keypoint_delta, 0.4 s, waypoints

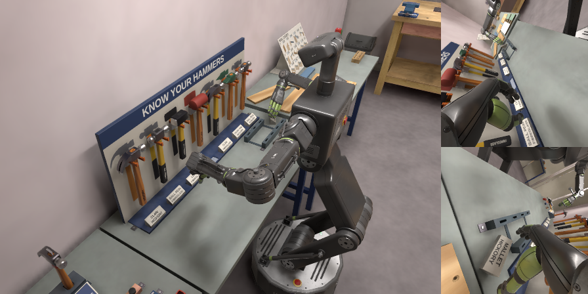R 299 1118 1749, -40 92 3, -8 0 -100, 96, tips 15 -19 119, 21 112 120, 4 112 122, -13 114 118, -28 110 98. L -89 986 1031, -29 94 18, -54 0 -84, 29, tips 15 -25 124, 24 -69 125, 6 -69 125, -9 -40 66, -21 -39 59. Base. Camera 1186, -1 62 78, 100 2 0

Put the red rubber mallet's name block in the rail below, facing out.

R500546499502500502502502502t500500500r500500500l500500500 L500500500502500503498500496t500501500m500500500r500500500l500500500 B500500500
